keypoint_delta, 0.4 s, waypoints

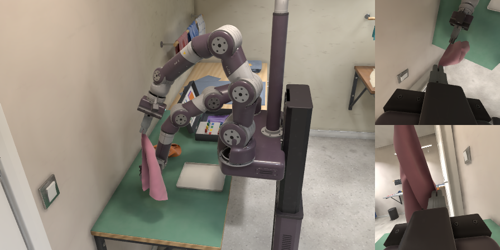R -235 844 1141, -21 -30 -93, -98 2 21, 2. L -202 603 1117, -43 90 -9, 90 41 -13, 2. Base. Camera 1040, -3 47 88, 100 6 0

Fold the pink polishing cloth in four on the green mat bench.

R500500500496501501504500499 L500500500504501500496497501
